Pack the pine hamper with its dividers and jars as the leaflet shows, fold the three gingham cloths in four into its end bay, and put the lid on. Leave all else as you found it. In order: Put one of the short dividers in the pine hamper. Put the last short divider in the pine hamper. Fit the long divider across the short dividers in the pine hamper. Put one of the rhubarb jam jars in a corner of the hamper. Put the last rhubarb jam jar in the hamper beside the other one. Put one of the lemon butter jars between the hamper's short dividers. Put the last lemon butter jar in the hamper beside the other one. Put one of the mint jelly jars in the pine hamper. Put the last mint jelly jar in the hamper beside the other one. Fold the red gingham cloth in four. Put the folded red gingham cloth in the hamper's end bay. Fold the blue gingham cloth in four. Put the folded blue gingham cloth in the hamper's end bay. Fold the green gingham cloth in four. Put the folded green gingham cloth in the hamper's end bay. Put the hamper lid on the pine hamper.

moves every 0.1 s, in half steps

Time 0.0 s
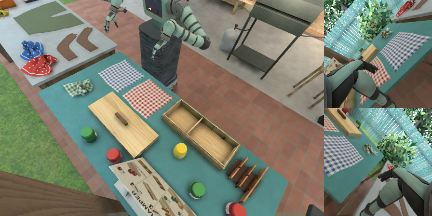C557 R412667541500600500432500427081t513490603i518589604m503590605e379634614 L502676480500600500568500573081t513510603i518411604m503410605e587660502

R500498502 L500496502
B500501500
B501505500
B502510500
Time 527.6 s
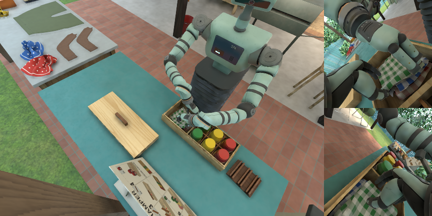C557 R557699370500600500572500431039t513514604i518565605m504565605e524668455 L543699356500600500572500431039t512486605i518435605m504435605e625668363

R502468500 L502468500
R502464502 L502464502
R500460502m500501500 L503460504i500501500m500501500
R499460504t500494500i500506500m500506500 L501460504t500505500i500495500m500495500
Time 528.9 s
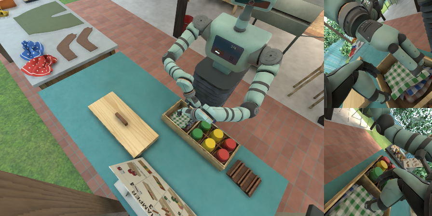C557 R557685370500600500572500431053t512507604i518572605m504572605e521662452 L543685356500600500573500431052t512493605i518428605m504428605e624661358

B530512500
B539516500
B543518500
B540517500
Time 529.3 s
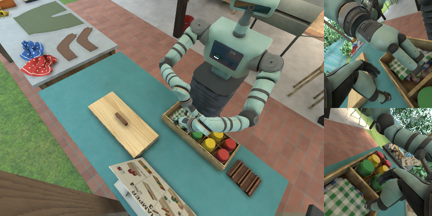C557 R550686354500600500572500431053t512507604i518572605m504572605e515662436 L536686339500600501573500431052t512493605i518428605m504428605e618661343

B530513500
B516506500
hold
hold
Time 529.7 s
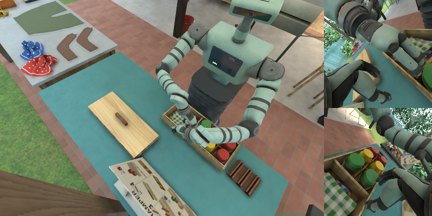C557 R548685345500600500572500431053t512507604i518572605m504572605e511662428 L534686331500600500572501431052t512493605i518428605m504428605e616661334

hold
hold
hold
hold
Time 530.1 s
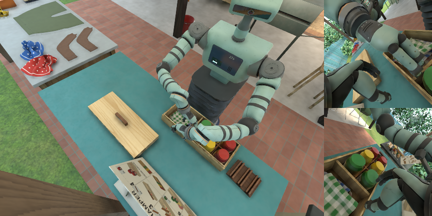C557 R547686346500600500572500431053t512507604i518572605m504572605e512662428 L534686331500600500572501431052t512493605i518428605m504428605e615661334

hold
hold
hold
R493496507500502500500 L508496497
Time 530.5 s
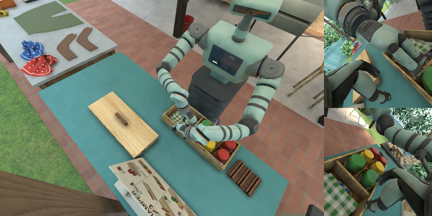C557 R548685346500600500572500431053t512507604i518572605m504572605e512662428 L534685332500600500573500431052t512493605i518428605m504428605e615661334

R484494512500506500500 L515494490
R471492522500512500500 L528490482
R460490532500518500500 L541486476500498500500
R448490535500522500500 L553484471500496500500
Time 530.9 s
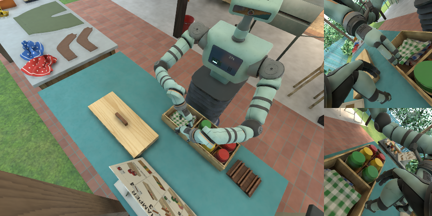C557 R541684350500600500566500425053t512507604i518572605m504572605e507662433 L539684327499600500573501432052t512493605i518428605m504428605e621661332

R438490537500526500500 L562484467500494498500
R435490529502528500500 L571486472504488497500
R436494521502530500500 L578488477506482499500
R435496513500532500500 L582492483506476499500
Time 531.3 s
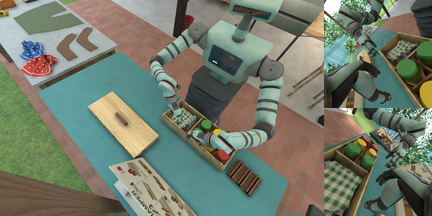C557 R527683356500600500548500413053t512507604i518572605m504572605e500662443 L555681321500600502579501439052t512493605i518428605m504428605e636662328

R436496507500534500500 L587494488508472499500e587514498
R436496505500534502500 L589494490510470499500e589512504
R434496505500532502500 L590494492510470497500e592506508
R432498507500532500500 L590494492510470497500
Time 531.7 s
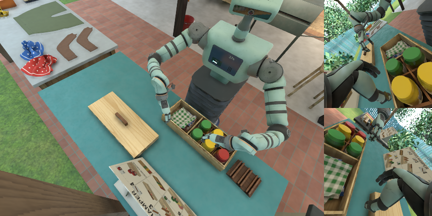C557 R513683357500600500525500403053t512507604i518572605m504572605e497660448 L574681319499600507590504458052t512493605i518428605m504428605e657664329

R434498507500534500500e496502513 L587494490510470499500
R434496505500534502500 L587494490508470499500
R434496505500534502500 L589494490508470499500
R434498507498534502500 L589496490510470499500
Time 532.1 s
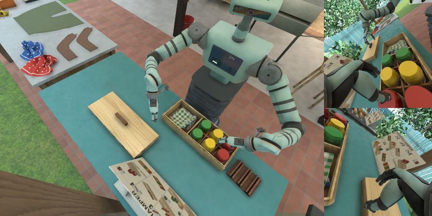C557 R498683357501600501499501400053t512507604i518572605m504572605e496660451 L593680316497599513598506480052t512493605i518428605m504428605e678663334

R434498507498534502500 L590496492510470499500e578492540
R434496505500534500500 L588498494510470499500e573494545
R434496505500532500500 L586500494510470499500e567496549
R434496505500532502500 L582508497512472500500e560502552
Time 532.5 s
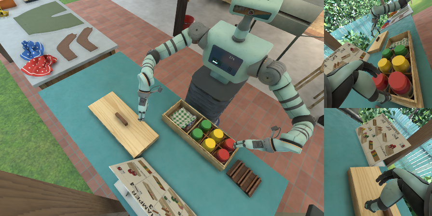C557 R483683358501600500474501403053t512507604i518572605m504572605e495658452 L612680315493598519600506503052t512493605i518428605m504428605e695661345

R434498507500534502500 L579514501514472502500e552508557
R434500507498534502500 L575522506515472504500e545516563
R436500507498532502500t500504500i500497500m500497500 L572526508517474504500e539518563
R440506506500528502500i500498500m500499500 L570530511517474506500
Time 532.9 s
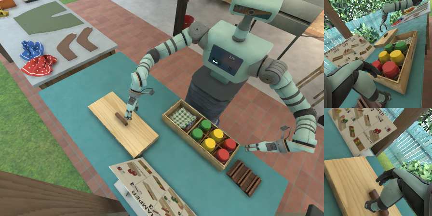C557 R468683359500600500451500413052t512507604i518572605m504572605e494655450 L629684316485595527597508524052t512493605i518428605m504428605e706664359

R444512506500526502500t501508500i499495500m500498500 L570530511517474506500
R448520507500522500500t500501500i500499500 L572530510517474506500
R453524508500518500500t500504500i500496500m500498500 L570528511517474506500
R461522507498516502500t500499500i500499500m500498500 L562526512515478506500
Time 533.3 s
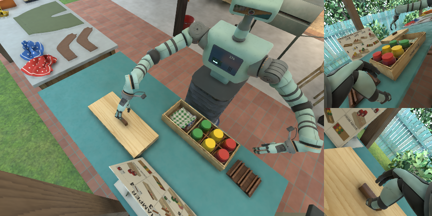C557 R457688360501600500437501423045t513512604i518568605m504570605e495654447 L644691318474590535590509544052t512493605i518428605m504428605e712667373

R467520507498514502500m500498500 L554522511513482504500
R476516505500510502500 L538514509510486503500
R486508504 L523508505506492501500
R494502503500502500500 L510502503502496500500
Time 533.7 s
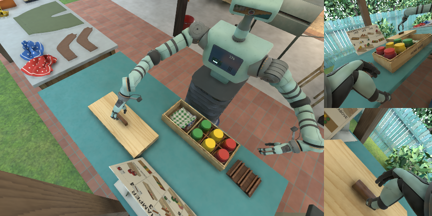C557 R451691361500600500431500428044t513512604i518567605m504568605e496654446 L652695320467586539584508554052t512493605i518428605m504428605e714668381

R498498502
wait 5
L498496502
hold
hold
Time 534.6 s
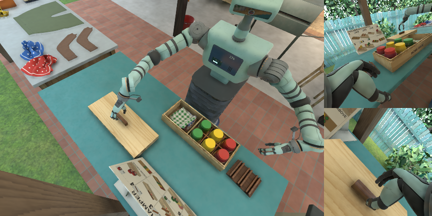C557 R451692361500600500431500428044t513511604i518567605m504568605e496654446 L652695319467586539584508554052t512493605i518428605m504428605e714668381

R501500504t500502500i500497500m500497500
R500504502t500503500i500498500m500499500
R500510502t500507500i500496500m500498500
R500514502t500501500i500499500
